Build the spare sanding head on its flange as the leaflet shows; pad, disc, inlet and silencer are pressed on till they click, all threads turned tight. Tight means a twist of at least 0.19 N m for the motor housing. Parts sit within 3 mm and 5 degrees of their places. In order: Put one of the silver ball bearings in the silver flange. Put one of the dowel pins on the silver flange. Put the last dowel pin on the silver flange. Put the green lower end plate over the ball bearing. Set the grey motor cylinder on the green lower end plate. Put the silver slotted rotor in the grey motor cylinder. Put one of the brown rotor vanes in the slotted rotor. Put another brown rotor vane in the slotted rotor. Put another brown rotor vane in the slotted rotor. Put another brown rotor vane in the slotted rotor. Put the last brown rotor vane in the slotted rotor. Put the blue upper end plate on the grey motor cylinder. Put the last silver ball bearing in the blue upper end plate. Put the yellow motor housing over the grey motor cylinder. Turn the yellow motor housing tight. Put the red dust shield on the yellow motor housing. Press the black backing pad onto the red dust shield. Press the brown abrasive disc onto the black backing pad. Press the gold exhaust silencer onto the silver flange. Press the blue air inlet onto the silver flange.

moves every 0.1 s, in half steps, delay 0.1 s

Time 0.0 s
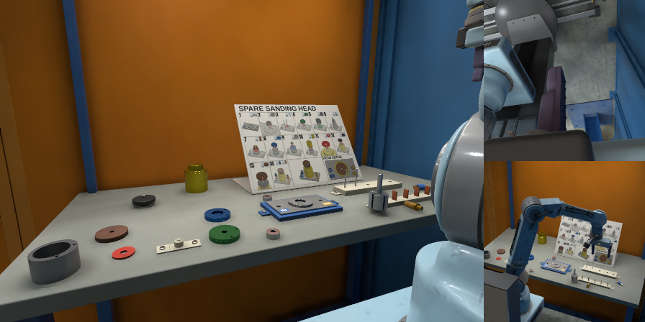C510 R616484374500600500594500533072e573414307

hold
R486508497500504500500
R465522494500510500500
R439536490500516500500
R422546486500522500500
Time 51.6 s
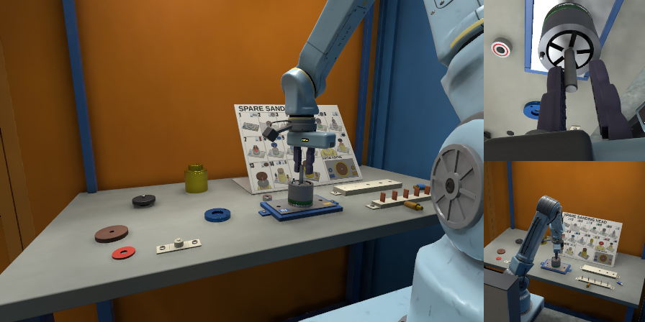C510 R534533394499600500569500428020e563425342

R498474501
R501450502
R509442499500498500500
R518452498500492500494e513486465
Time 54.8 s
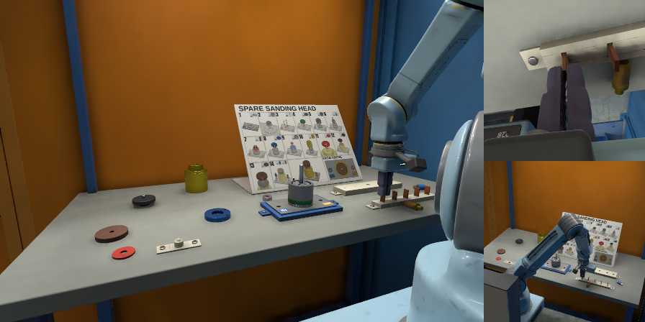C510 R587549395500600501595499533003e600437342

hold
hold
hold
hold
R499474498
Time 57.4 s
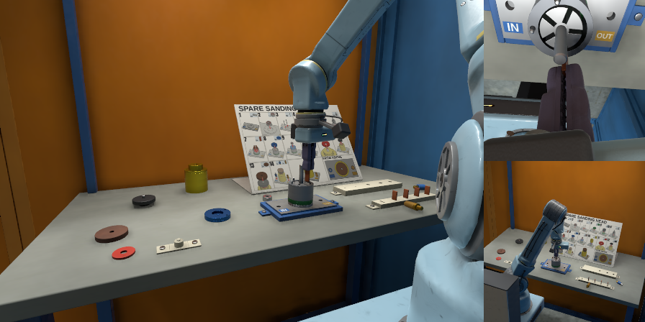C510 R538531389499600501579500562002e577426340

R499508503
R501508502
R500510500
R500512500
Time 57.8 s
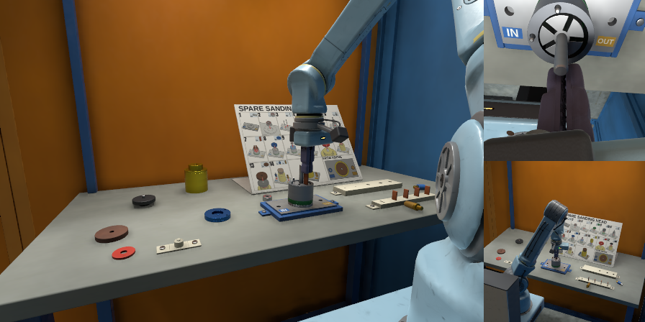C510 R537533389499600501579500562002e577427342

R500512500
R500510500
R500510500
R500510500
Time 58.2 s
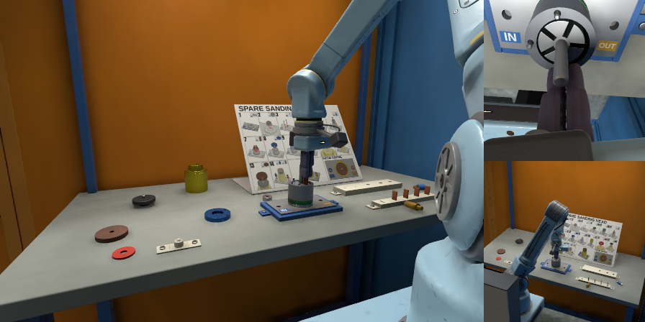C510 R537535389499600501579500562002e577428344

R500510500
R500510500
R500510500
R500510500
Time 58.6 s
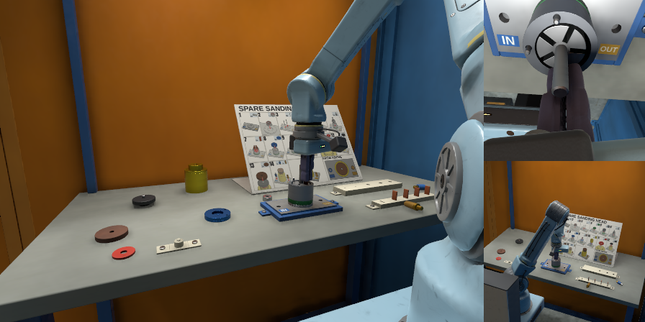C510 R537537389499600501579500562002e576429345

R500508500500500500510
R500504500500500500506
hold
hold
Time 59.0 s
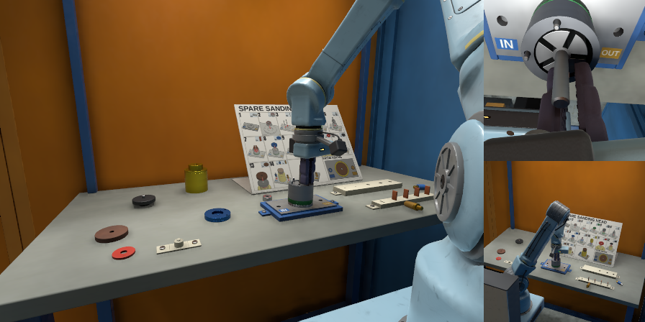C510 R537539389499600501579500562015e576430346

hold
hold
hold
hold
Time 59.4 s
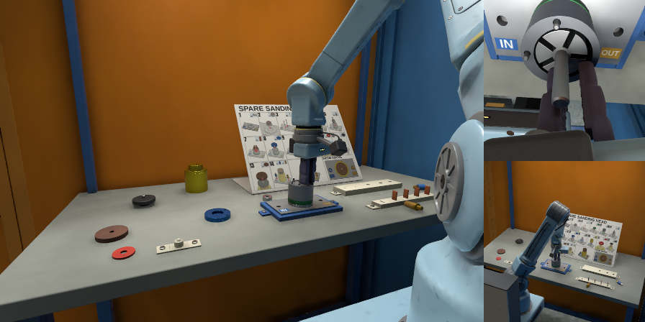C510 R537539389499600501579500562012e576430346

hold
R499500498
R499494498
R499474498
R500452500
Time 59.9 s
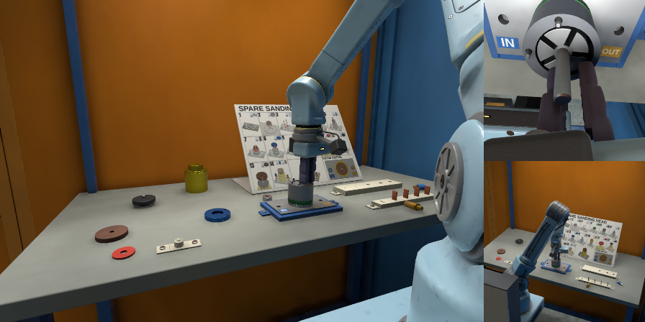C510 R537538389499600501579500562012e576430346

R503434501
R507430500e506474451
R523442499500504500500e510480453
R544464498500508500503e514484460
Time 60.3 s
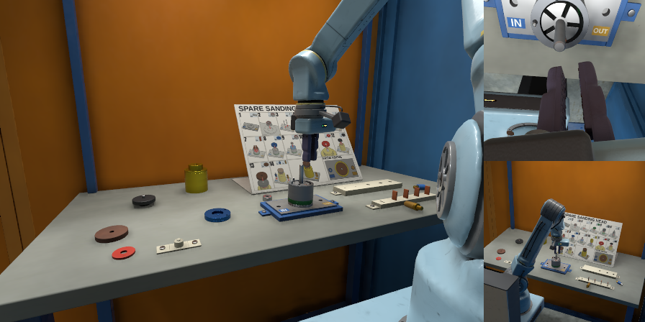C510 R538524389499600501579500561012e576424337

R563504498500510500503
R578538499500512500503
R583554506498514501500
R583552511499514498500
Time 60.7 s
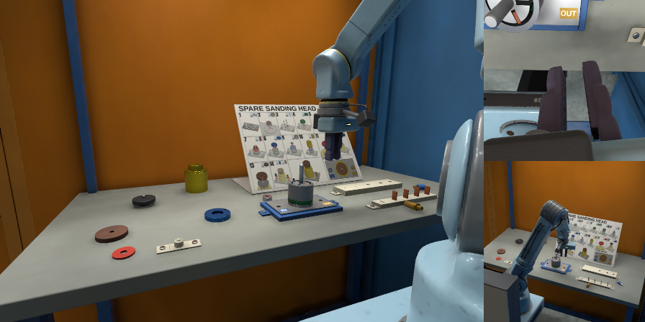C510 R553526389499600501584500555015e581423332

R584544519499514498500
R587536527500516500500
R590532525500516500500e549528513
R590528518499514498500e550528508
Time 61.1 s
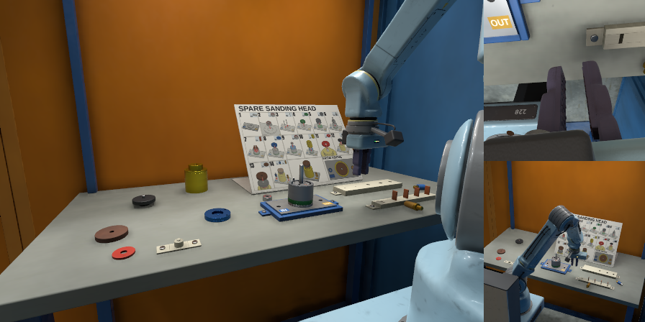C510 R572536394499600501590500544015e590429336

R592526514499512498500
R586526511502510499500
R566524507502508499500
R545520504500508500500
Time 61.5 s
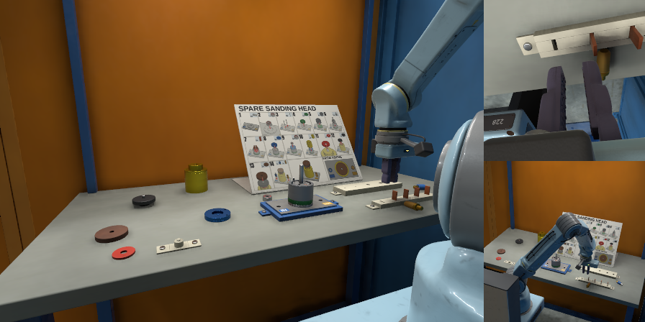C510 R591542397500600501593500536015e601434337

R524512504
R507504500
hold
hold
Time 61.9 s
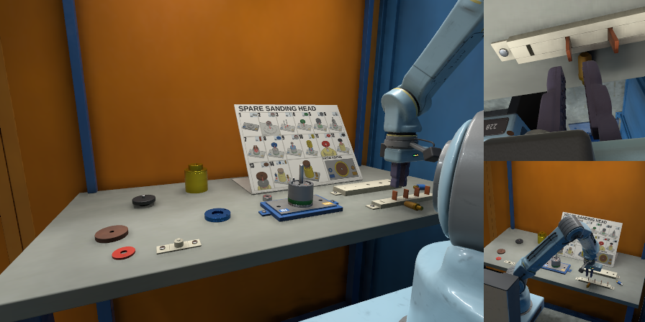C510 R596544397500600500594500534015e604437338

R500510507
R499520513499502498500
R498524511
R499520506
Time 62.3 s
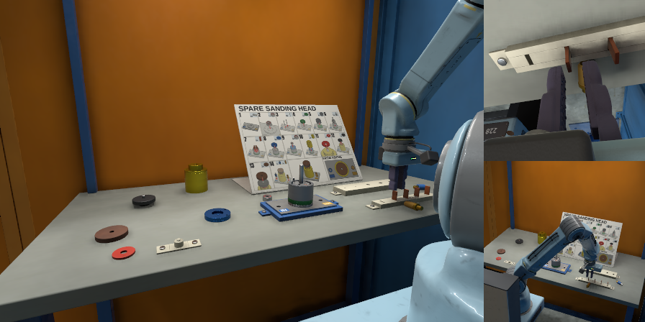C510 R595547399501600500594499533015e604438340

R504510502
R504502502
hold
hold
R501500502500500500485
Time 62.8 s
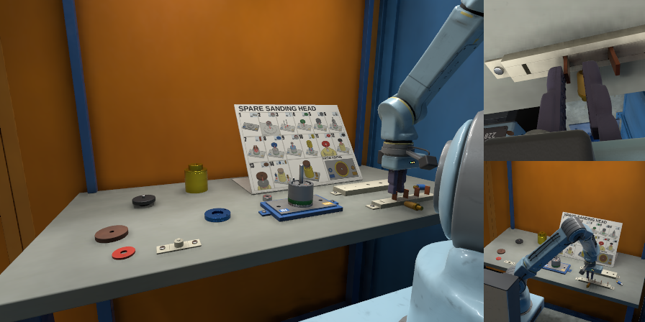C510 R596549399501600500594499533015e605440342

hold
R500500500
hold
hold
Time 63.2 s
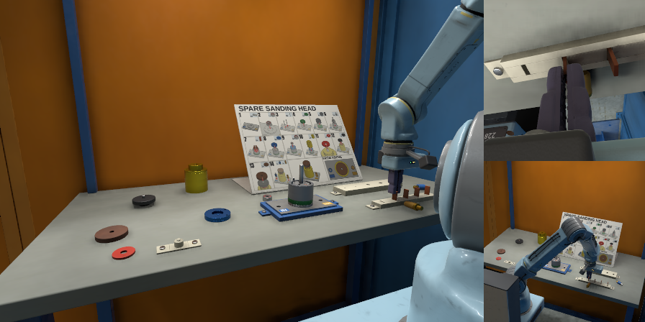C510 R596549400501600500594499533003e605440342

hold
hold
hold
R500476500
R496454500500502500500
